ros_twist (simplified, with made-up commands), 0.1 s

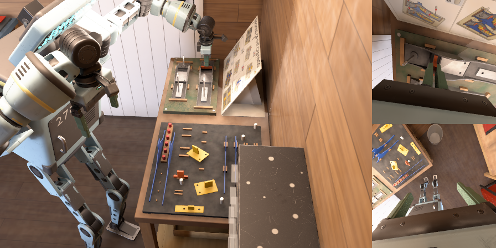R 396 -171 490, 0 0 -100, 0 -100 0, 110. L 287 683 76, -2 6 -100, 38 -92 -6, 7. Base. Camera 932 -653 1124, -36 61 -70, 88 47 -5

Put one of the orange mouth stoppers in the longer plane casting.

right_twist: {linear: {x: 0.000, y: 0.000, z: 0.000}, angular: {x: 0.00, y: 0.00, z: 0.00}}
right_gripper: {position: 0.110}
left_twist: {linear: {x: 0.004, y: -0.010, z: -0.022}, angular: {x: 0.14, y: 0.07, z: 0.00}}
left_gripper: {position: 0.000}
cmd_vel: {linear: {x: 0.000, y: 0.000}, angular: {z: 0.00}}
